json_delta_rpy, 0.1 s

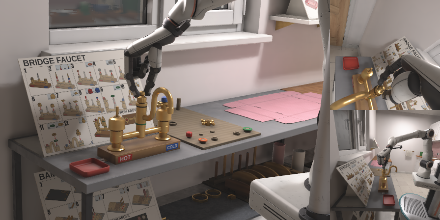R 541 349 191, -1 1 -100, 45 89 0, 0, tips 6 53 177, 38 79 177, 9 63 100, -14 58 89, -31 58 79. Base. Camera -927 921 559, 88 -39 -26, -39 -92 4

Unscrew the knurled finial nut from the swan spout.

{"arm": {"grip": 0.06, "thumb": {"thumb_x": 5.5, "thumb_y": -2.4, "thumb_z": 0.0}, "index": {"index_x": -4.9, "index_y": 2.5, "index_z": -0.2}}}
